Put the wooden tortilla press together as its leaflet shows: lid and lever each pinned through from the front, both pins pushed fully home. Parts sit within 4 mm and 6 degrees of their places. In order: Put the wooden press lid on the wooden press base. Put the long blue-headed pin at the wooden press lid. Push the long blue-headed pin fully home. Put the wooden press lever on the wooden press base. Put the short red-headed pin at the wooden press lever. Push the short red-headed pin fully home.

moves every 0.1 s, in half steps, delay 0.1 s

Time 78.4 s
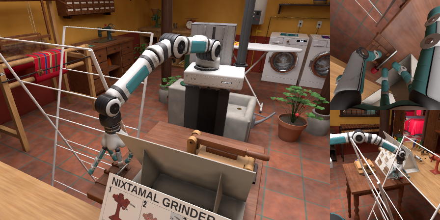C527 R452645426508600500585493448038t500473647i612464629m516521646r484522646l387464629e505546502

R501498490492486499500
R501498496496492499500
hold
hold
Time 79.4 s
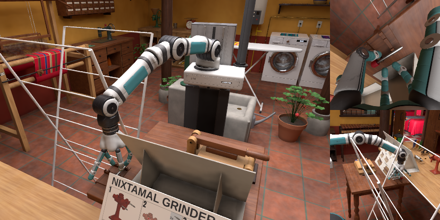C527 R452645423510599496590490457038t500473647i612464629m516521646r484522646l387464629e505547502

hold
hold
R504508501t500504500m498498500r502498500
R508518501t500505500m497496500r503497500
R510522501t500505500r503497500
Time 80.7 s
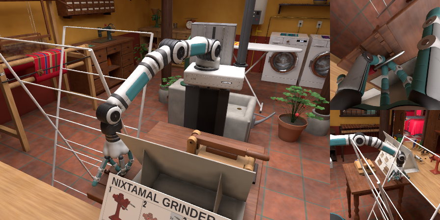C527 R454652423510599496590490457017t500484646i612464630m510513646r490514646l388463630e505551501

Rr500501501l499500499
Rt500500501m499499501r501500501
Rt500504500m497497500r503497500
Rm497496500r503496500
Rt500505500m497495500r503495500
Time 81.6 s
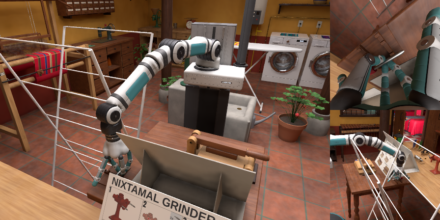C527 R454652423510599496590490457009t500487647i612464631m507510648r493510648l389464631e505551501

Rt500512492i496501503m493491492r506491493l503501503
Rt500514491i494502505m493490493r507491493l506502505
R500494502i495502504l506502505
R500478502t500512493i496501503m494491494r506491494l506502504
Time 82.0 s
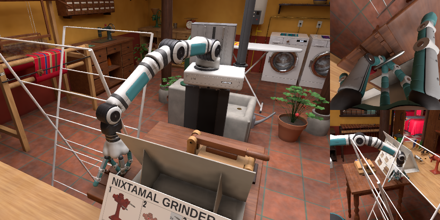C527 R454652423510599496590490457007t500488646i604467637m506509646r493509646l394466635e505551501

R501460504500502500500l505502504
R496454515505514503500l504501503
R494460527509526505500i500500499l505501503
R505468536512540502500l501500501
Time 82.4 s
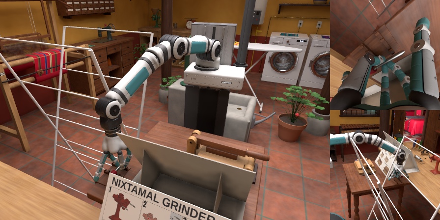C527 R453645425508600497586492450007t500488646i599468641m506509646r493509646l399467640e506542503

R522476543516552498500
R540482543515554494500l501501501
R555484543515554490500l501501501
R563486544514554488500l501500500
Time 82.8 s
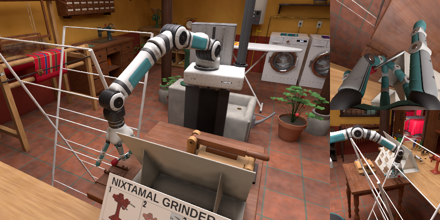C527 R460640434511599505561497421007t500488646i595469643m506509646r493509646l401468641e508531505

R565488545514554486500
R567490547516554484500
R570490549516552484500
R570488549518550483500
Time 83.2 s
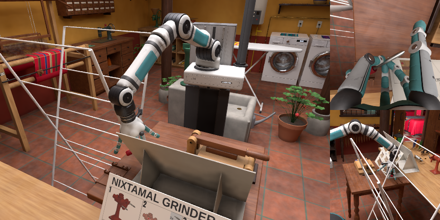C527 R475638444524597508523503403007t500488646i595469643m506509646r493509646l406469643e512521508

R568484551518550483500
R566484553520550483500
R564484553521550481500
R562484554521550481500
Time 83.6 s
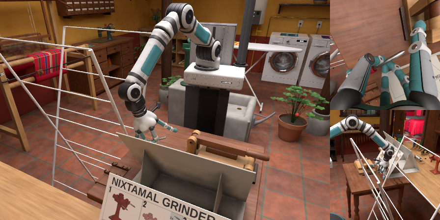C527 R491635455539592509486516402007t500488646i595469643m506509646r493509646l406469644e514513513

R560484554522548483500
R558486554524548482500
R556488555525548480500
R554490555525548480500
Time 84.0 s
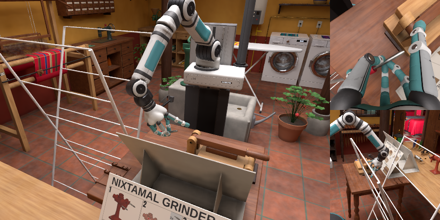C527 R505632466554584507454536419007t500488646i595469643m506509646r493509646l406469644e515506518

R554490553526548482500m495490494r505491494l494499496
R556490551527548480500
R555490549527548480500
R557494544525546478500
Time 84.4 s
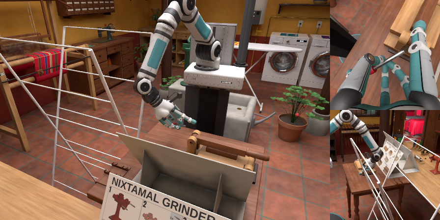C527 R517630477567574500436558449007t500488646i595469643m507509646r493509646l405470643e516501524

R558500536525546476500
R558502524523548477500
R559504514521548477500
R555508502521548475500
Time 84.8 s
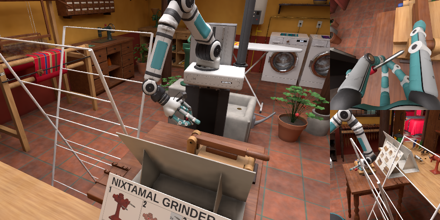C527 R531630483576563486435575486007t500488646i595469643m507509646r494509646l405470643e515500526

R547510491519546475500
R533512487513538480500
R520512485510530484500
R510510486507520489500
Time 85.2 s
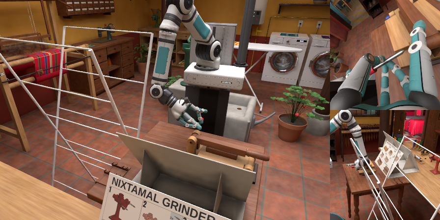C527 R540632481579553468449585515006t500488646i595469643m507509646r494509646l405470643e513503524

R505504491503512493500
R501502496
hold
R500498502500500500500
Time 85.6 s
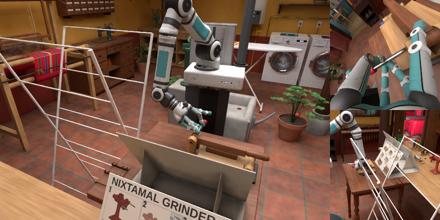C527 R541634478578550463455587521006t500488646i595469643m507509646r494509646l405470643e512505523

hold
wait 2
R498500500t500518488m492486490r507487491l495498497
R497500496502504498500t500520486m491485489r509485489
R495500495504504497500l496498497
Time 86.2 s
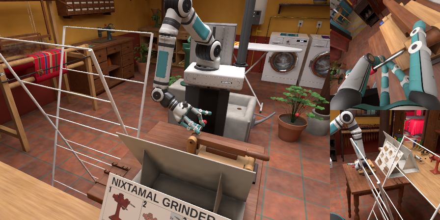C527 R541634478578550463456587523006t500489646i595469643m507508646r494509646l403469642e512505522

R495500493502502500500m491485489
R495500493
R497500492t500520487
R495498491
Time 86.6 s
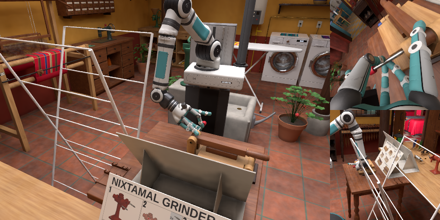C527 R540634476578550463456587524006t500489645i595469643m506509646r494509646l404469642e512506522

R501498504
hold
R501498504
hold
